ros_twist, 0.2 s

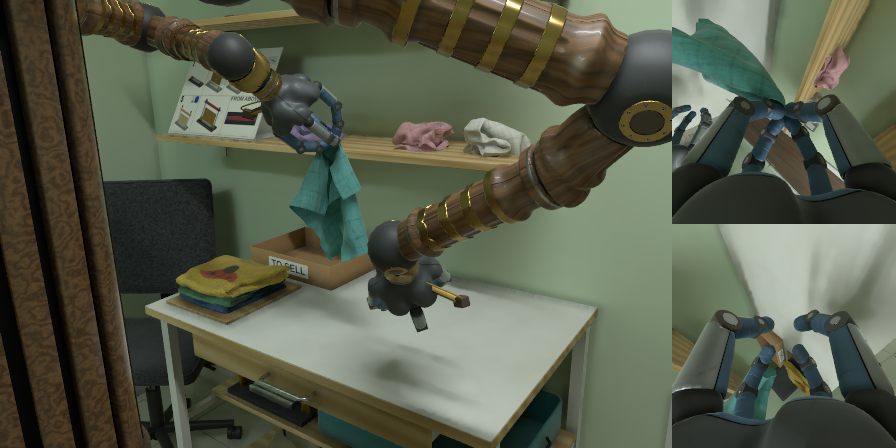R 545 -194 162, 71 32 -63, -60 74 -30, 46, tips 0 -33 179, 33 0 179, 0 33 179, -33 0 179. L 589 18 458, 78 -17 -60, 44 83 33, 3, tips 0 14 175, 11 -1 172, 0 -9 172, -9 2 172. Base. Camera -357 -725 617, 76 59 -28, 61 -79 -4

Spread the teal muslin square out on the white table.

right_twist: {linear: {x: 0.003, y: 0.033, z: 0.010}, angular: {x: -0.04, y: -0.11, z: 0.04}}
right_gripper: {position: 0.046}
right_thumb: {thumb_x: 0.000, thumb_y: 0.000, thumb_z: 0.000}
right_index: {index_x: 0.000, index_y: 0.000, index_z: 0.000}
right_middle: {middle_x: 0.000, middle_y: 0.000, middle_z: 0.000}
right_ring: {ring_x: 0.000, ring_y: 0.000, ring_z: 0.000}
left_twist: {linear: {x: 0.021, y: 0.003, z: 0.004}, angular: {x: -0.36, y: 0.11, z: 0.36}}
left_gripper: {position: 0.000}
left_thumb: {thumb_x: 0.000, thumb_y: 0.000, thumb_z: 0.000}
left_index: {index_x: 0.000, index_y: 0.000, index_z: 0.000}
left_middle: {middle_x: 0.000, middle_y: 0.000, middle_z: 0.000}
left_ring: {ring_x: 0.000, ring_y: 0.000, ring_z: 0.000}
cmd_vel: {linear: {x: 0.000, y: 0.000}, angular: {z: 0.00}}
